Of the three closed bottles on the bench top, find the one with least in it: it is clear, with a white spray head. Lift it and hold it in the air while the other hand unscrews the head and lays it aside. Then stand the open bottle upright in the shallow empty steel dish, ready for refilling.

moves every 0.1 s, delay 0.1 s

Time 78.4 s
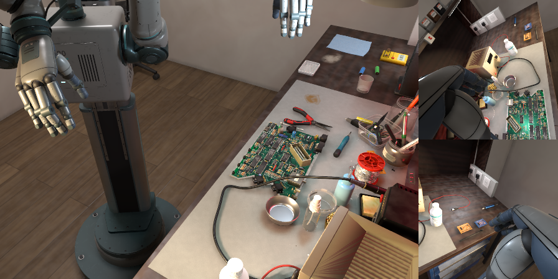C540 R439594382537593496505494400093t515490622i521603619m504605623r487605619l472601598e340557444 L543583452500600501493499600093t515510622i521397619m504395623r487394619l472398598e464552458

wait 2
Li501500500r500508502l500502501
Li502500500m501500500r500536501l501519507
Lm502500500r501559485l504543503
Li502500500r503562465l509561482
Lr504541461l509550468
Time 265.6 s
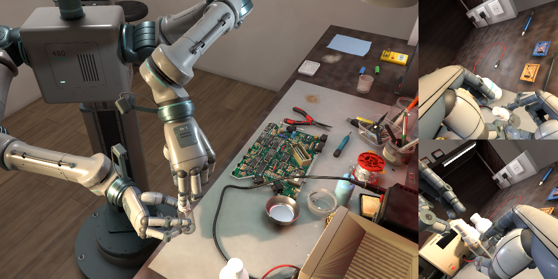C540 R488645361598517502503498400024t516527622i524566623m506567622r492528564l483530556e361640418 L487627361497600499462500592034t515477622i524429623m506428623r492468578l482468570e513576465

R500499499499497504500 L503514500497507508500t500501500i500498500m500499500l500500501
R499500499 L502512500498507507500
L501511500498506506500
Rt503533485 L501510500498505506500
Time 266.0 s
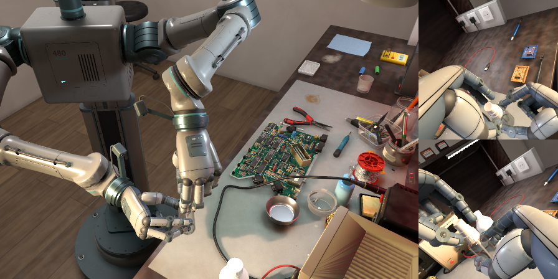C540 R488645361597522506507497400024t516527622i524566623m506567622r492528564l483530556e361633416 L488633361486599497472499596032t515476622i524429623m506428622r492469578l482468570e519583468

L501508500498503505500
L501505500498502503500
hold
L500500500
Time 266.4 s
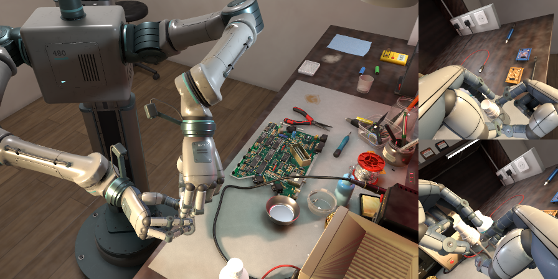C540 R488645361597522506507497400024t514528622i524566623m506567622r492528564l483530556e361633416 L488635361480598495476500597033t515476622i524428623m506428622r492469578l482468570e522588470

hold
Lt500496500i500505500m500504500
L501499501
L501499503i500505500
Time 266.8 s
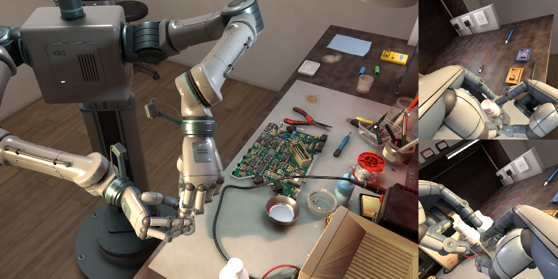C540 R488645361597522506507497400024t514528622i524566623m506567622r492528564l483530556e361633416 L488635361480598495476500597030t515475622i524430623m506430622r492469578l482468570e522588470

Lt500497500i500505500m500504500
Lt500497501i500505500m500504501
Lt500497500i500505499
Lt500496500i500501500m500504500
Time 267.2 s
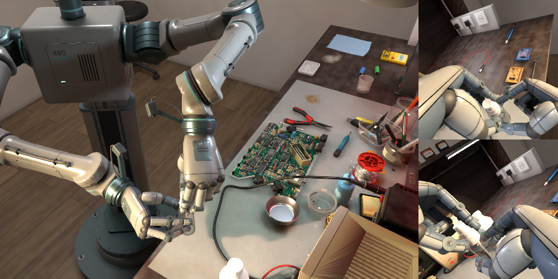C540 R488645361597522506507497400024t513528622i524566623m506568622r492528564l483530556e361633416 L488635361480598495476500597020t515471622i524436623m506435623r492469578l482468570e522588470

Lt500495500m500506500
Lt499500500m500506500
Lt500496498i499504499m500503498l501500500
Lt501486495i499508498m500506496r500501497l501500497
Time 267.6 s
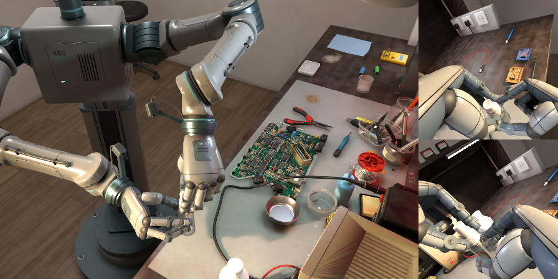C540 R488645361597522506507497400024t513528622i524565623m506568622r492528564l483530556e361633416 L488635361480598495476500597019t515470623i524435623m506437624r492469578l482468570e522588470

L500500500r500501496l502501496
Rt507533485m500487495 Lt502484494i499507498m500507497r500501496
Lt502484494i499508498m499508497r500501496l502501496
Lt502483494i499509498r500501496l501501496
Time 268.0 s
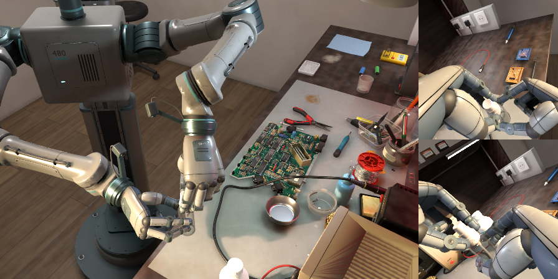C540 R488645361597522506507497400024t514528622i524566623m506568622r492528564l483530556e361633416 L488635361480598495476500597016t515468621i524436623m506437623r492470574l483469566e522588470

Rt504526490i498484496m500490496 Li498510498m499509497r500501496
Rt501509498i499495499m500497499r500500499l500500501 Lr500501496l501501496
Rt500499500i500501500m500501500r500500501l499500500 Lt502483493m500510496r500501496l501500496
Rt500497500i500503500m499503500r499500500l501500500 Lt502482493i499511497r500501496
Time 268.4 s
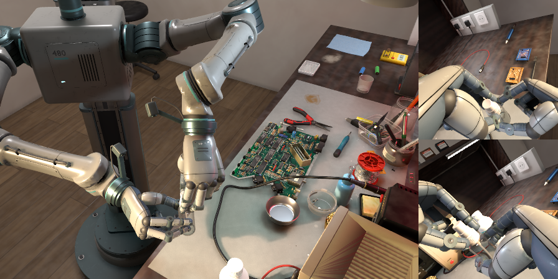C540 R488645361597522506507497400026t514526622i524567623m506568622r492528564l483530557e361633416 L488635361480598495476500597016t515468621i523436623m505438623r492471570l484470561e522588470

Rt500496499i500505500m500505500r500500499l501500500 Lr500501496
Rt500491499i499512499m500512500r500500503l500500506 Lt502481493r500500496l500499498
Rt501493499i499509499m500509500r500502509l500500506
Rt501496500i500505499m500502500l500501510
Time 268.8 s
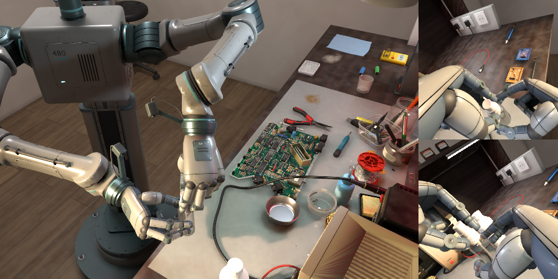C540 R488645361597522506507497400040t514520622i524575623m506576623r492528566l483530559e361633416 L488635361480598495476500597015t515468621i524437623m506438623r492472567l484469558e522588470

Rr499501505l500501505 Lt502480492m500510495r500500497l500500499
Rt500501501i500499501r499501505l500502507
Rl500501502 Lt502479491i497511497m500511495
R500501500501500496500i500499500r500501503l500501502 Lr499499498
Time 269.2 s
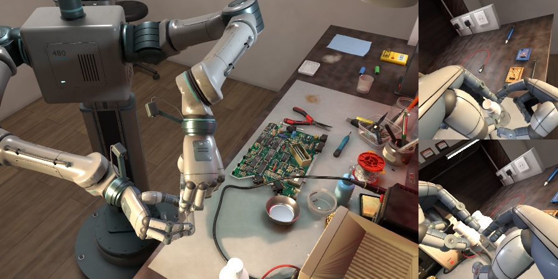C540 R488645361597522506507497400043t515518622i524577623m506576622r491530576l482532567e361633416 L488635361480598495476500597015t515468621i524437623m506438622r492472564l483469556e522588470

R499501501502500492500l500501502 Lt502478491i498512497
R498502501503500490500r500501501
R497502500503500489500l500500503
R498502500502500491500l500500502
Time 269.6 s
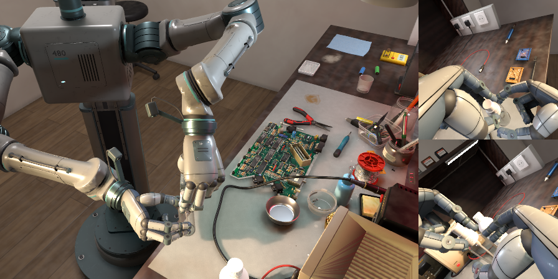C540 R488645361599511507507499400042t515519622i524576623m506576622r491531578l482532569e361641418 L488635361480598495476500597015t515468621i524437623m506438622r492471564l483469556e522588470

R499502501501500493500
R499501501501500496500
hold
hold
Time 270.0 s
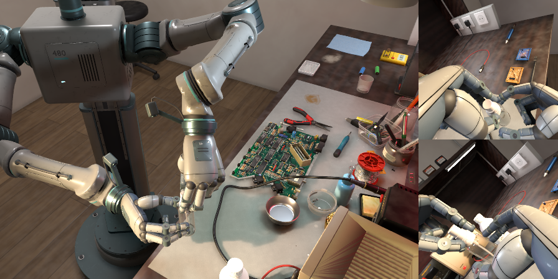C540 R487645361600502507507501400042t515519622i524576623m506576622r491532578l482532570e362650422 L488635361480598495476500597015t515468621i524437623m506438622r492471564l483469556e522588470

hold
R501500501 L501500500504500501500
R501500502 L501500499507500501500
R500500502 L500500498508500502500
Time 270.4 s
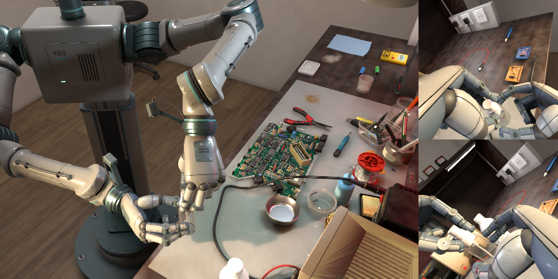C540 R487645362600502507507501400042t515519622i524576623m506576622r491532578l482532570e362650422 L488635361479598498476496597015t515468621i524437623m506438622r492471564l483469556e522588470

R499500502 L499500498507500502500
R500500501
L500499500501500500500
hold
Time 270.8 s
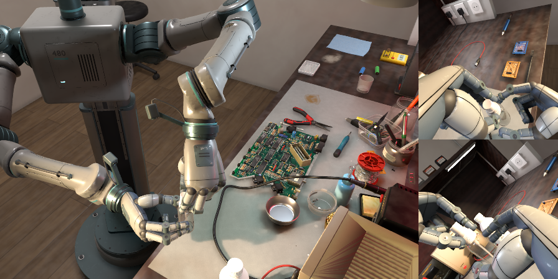C540 R487645362600502507507501400042t515519622i524576623m506576622r491532578l482532570e362650422 L488635361477597506476488596015t515468621i524437623m506438622r492471564l483469556e519586466

hold
Rt500506499i500496500m500496500 Lt504474488i497515495m499513494l501500501
Lt505468483i496519494m499517492
Rt500505500 Lt505466483
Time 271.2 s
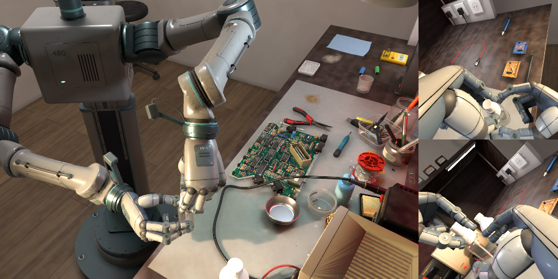C540 R487645362600502507507501400038t515521622i524574623m506574622r491532578l482532570e362650422 L488635361477597506476488596015t515468621i524437623m506438622r492471564l483469556e519585466

Rt500504500i500497500m500496500 Lt506466482i496520493m499519491
Ri500497500m500496500 Lt505466482i497521493
Rt500504500
Rt500504500i500497500m500499500 Lm497517492
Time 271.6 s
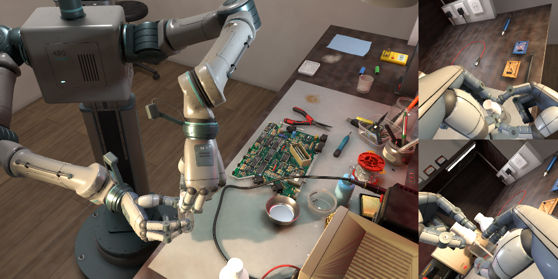C540 R487645362600502507507501400030t515525622i524570623m506570623r491532578l482532570e362650422 L488635361477597506476488596015t516468622i523437623m508439622r492471564l483469556e519585466

Rt500499500i500497500m500501500
Ri500499500
Rt501514496i499495499m500493498r500499498l500500499
Rt503528489i498488497m500486495r500499496l501499497
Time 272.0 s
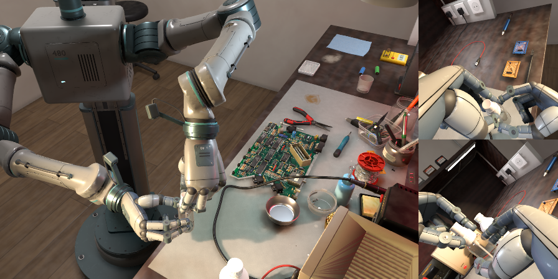C540 R487645362600502507507501400028t515526622i524569623m506570622r491532578l482532570e362650422 L488635361477597506476488596013t515467621i524437623m503441622r492471564l483469556e519585466

Rt505537483i498482495m499481493l502499496
Ri498482495r500499496l502500496
Ri498482495r500499496l502500496
Rr500499496l501499496
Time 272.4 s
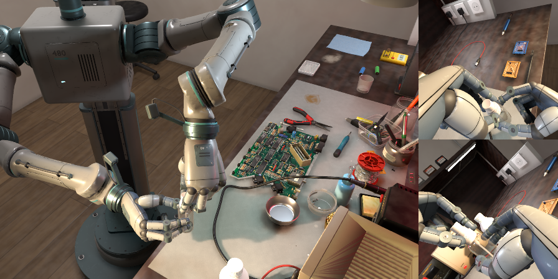C540 R487645362600502507507500400024t515529621i523568623m506568622r491531575l483531565e362650422 L488635361477597506476488596013t515467621i524437623m503441622r492471564l483469556e519585466

Rr500499496l501499496
Rr500499496l500499496
hold
Rt504534484r500499496l500500498
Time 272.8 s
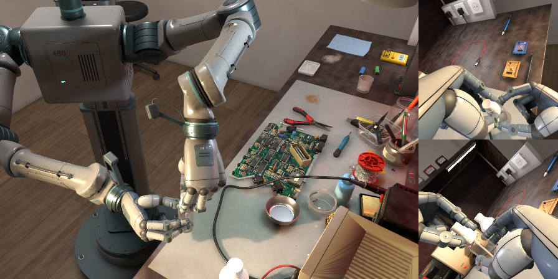C540 R487645362600502507507500400024t515529621i523568623m506568622r492529570l484530560e362650423 L488635361477597506476488596013t515467621i524437623m503441622r492471564l483469556e519585466

Rr500499496l500501498 Lt504467482i496522492
hold
Rm500482492r500500496l500501499
hold
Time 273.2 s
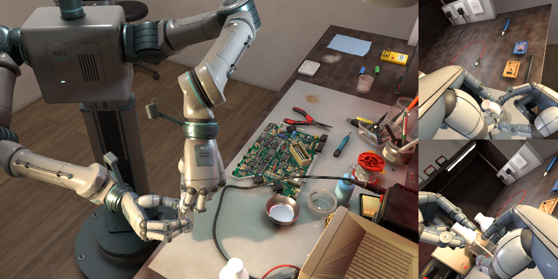C540 R487645362600502507507500400024t514529621i523568623m506568622r492528567l483531557e362650422 L488635361477597506476488596013t515467621i520436623m503441622r492471564l483469556e519585466

hold
Rr500500497
hold
Lt503467482
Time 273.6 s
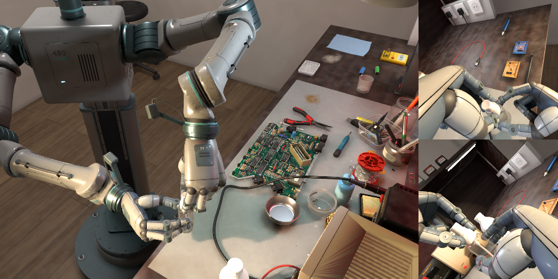C540 R487645362600502507507501400024t514529621i523568623m506568622r492528565l483531557e362650422 L488635361477597506476488596013t515467621i520436623m503441622r492471564l483469556e519585466

hold
hold
L500500500501494500500
L500500501501489500500
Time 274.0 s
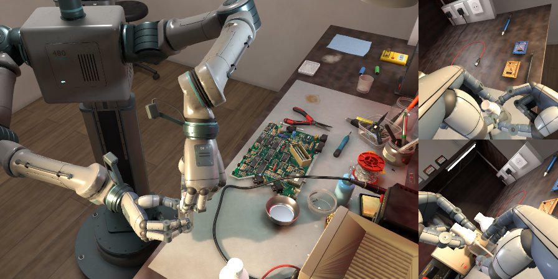C540 R487645362600502507507501400024t514529621i523568623m506568622r492528565l483531557e362650422 L488635361477597506473488596013t513467621i520436623m503440622r492471564l483469556e519585466

L500500501501487500500
L501500501501486500500
L501500501501486500500
L501500501501486501500
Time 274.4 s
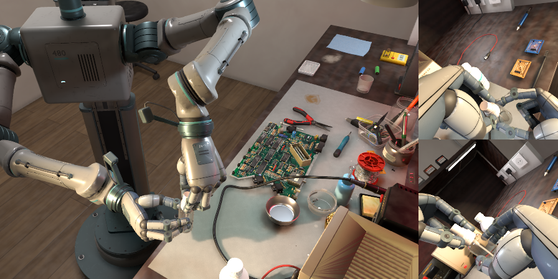C540 R487645363600502507507500400024t514529621i523568622m507568622r492528565l483531557e362650422 L488635361476597502454487588013t509466621i520437623m502439623r492471564l483469556e517582466

L500500501501487501500
L500500501502487500500t510468484i500522493m503519491
L500500501502486500500
L500500501501486501500
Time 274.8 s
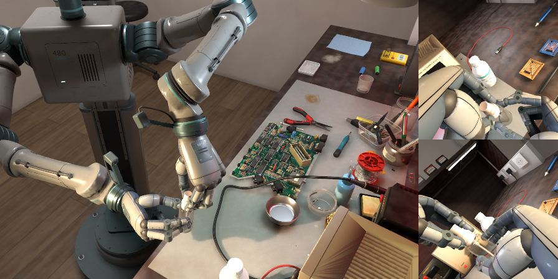C540 R487645362600502507507500400024t514529621i523568622m507568622r492528565l483531557e362650422 L489635361475597499438485577013t508466621i524439623m509438623r492471564l483469556e515580464

L499500501501487501500t512467483i496519493m496518491
L500499501501487500500
R500500500 L500499501501487501500t514467482
L499499501501487501500
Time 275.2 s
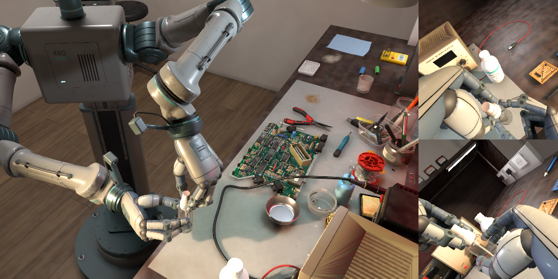C540 R487645363600502507507500400024t514529621i523567622m507568622r492528565l483531557e362650422 L488635362474596495424483563012t506466620i524440622m509438623r492471564l483469556e513577462

Rt507534483m499481492 L499500502501487501500t517467483m496519491
L500500502501487501500t518467482m496520490
L500500501501486501500t519467482m496521490
L499500501501486501500
